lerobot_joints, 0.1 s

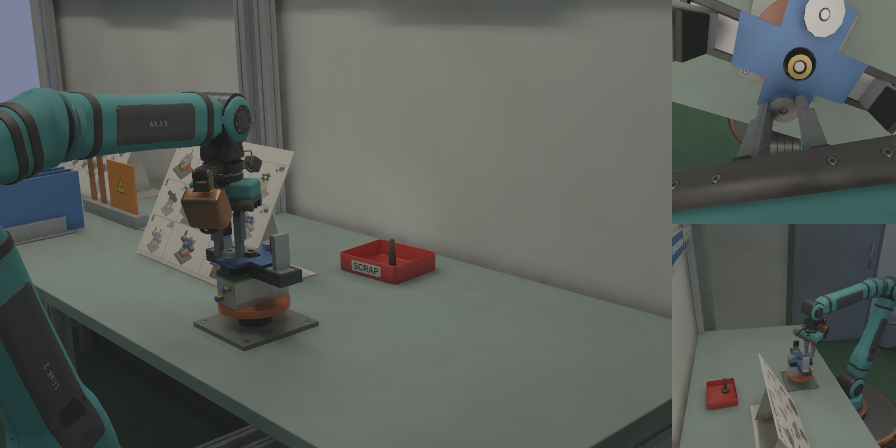R joints -21 -26 122 0 83 167, 372 120 153, 0 0 -100, 55 -83 0, 27. Camera -416 -1111 584, 62 74 -26, 76 -65 -4
{"j1.pos": -21.1, "j2.pos": -25.6, "j3.pos": 122.3, "j4.pos": 0.0, "j5.pos": 83.4, "j6.pos": 167.4, "grip.pos": 24}

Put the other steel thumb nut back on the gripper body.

{"j1.pos": -21.0, "j2.pos": -25.6, "j3.pos": 122.3, "j4.pos": 0.0, "j5.pos": 83.5, "j6.pos": 167.4, "grip.pos": 34}
